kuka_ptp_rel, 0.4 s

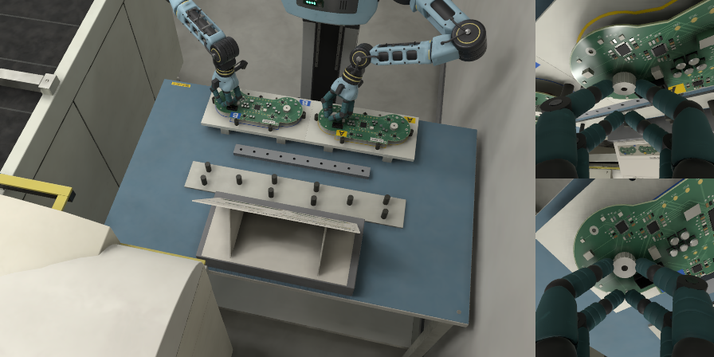R joints 66 73 -80 126 71 -84 -4, 393 -277 79, 8 -6 -100, 53 85 0, 18, tips 18 -17 131, 19 17 131, -19 8 128, -19 -8 128. L joints 94 50 -118 139 40 -59 -17, 386 81 87, 45 -28 -85, 53 85 0, 19, tips 19 17 131, 19 -18 131, -19 -8 128, -19 8 128. Torso joints 738. Base. Camera 1472 163 1526, -49 -14 -86, -23 97 -3

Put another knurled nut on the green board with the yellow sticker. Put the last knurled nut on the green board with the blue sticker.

R: PTP_REL {A1 0.15, A2 0.08, A3 0.15, A4 0.19, A5 0.18, A6 -0.22, A7 0.05}
R: GRIP(23.3)
R: SET_thumb({thumb_x -0.3, thumb_y -10.4, thumb_z 2.0})
R: SET_index({index_x 1.0, index_y 14.8, index_z 3.7})
R: SET_middle({middle_x 0.0, middle_y 3.8, middle_z 0.1})
R: SET_ring({ring_x 0.0, ring_y -4.0, ring_z 0.1})
L: PTP_REL {A1 0.12, A2 0.40, A3 0.02, A4 0.66, A5 -0.05, A6 -0.31, A7 0.06}
L: GRIP(23.7)
L: SET_thumb({thumb_x 0.0, thumb_y 9.1, thumb_z 1.7})
L: SET_index({index_x 0.0, index_y -14.1, index_z 3.9})
L: SET_middle({middle_x 0.0, middle_y -3.1, middle_z 0.1})
L: SET_ring({ring_x 0.0, ring_y 3.9, ring_z 0.3})
